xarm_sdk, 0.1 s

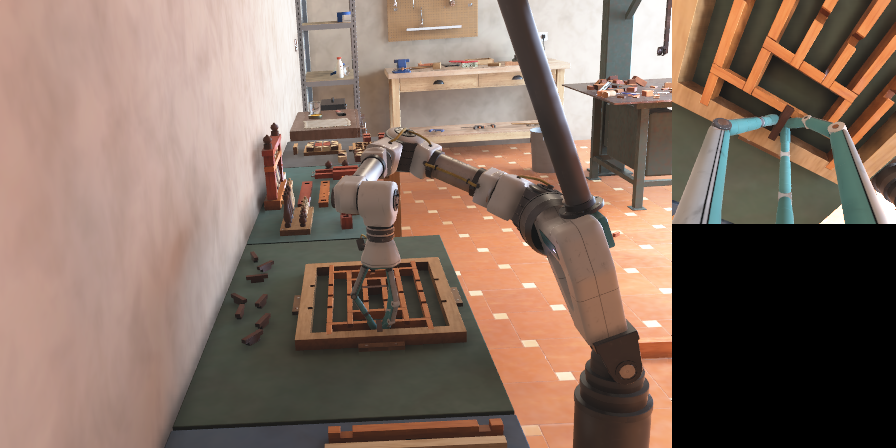R 506 -52 25, 3 3 -100, -100 -1 -3, 7, tips 0 -16 199, 4 5 198, -5 5 198. Base. Camera 549 1380 710, 3 -96 -29, -100 -1 -6
arm.set_servo_cartesian([505.7, -52.2, 25.3, -178.5, 1.4, -89.5])
arm.set_gripper_position(35)
arm.move_thumb(0.0, -15.6, 199.2)
arm.move_index(4.4, 5.3, 197.8)
arm.move_middle(-5.4, 5.4, 197.7)
base.move(0.0, 0.0, 0.0)

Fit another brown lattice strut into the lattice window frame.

arm.set_servo_cartesian([505.7, -51.4, 26.4, -187.9, 1.2, -89.7])
arm.set_gripper_position(27)
arm.move_thumb(0.0, -11.8, 197.8)
arm.move_index(7.4, 4.3, 197.8)
arm.move_middle(-7.4, 4.4, 197.7)
base.move(-0.1, 0.0, 0.0)
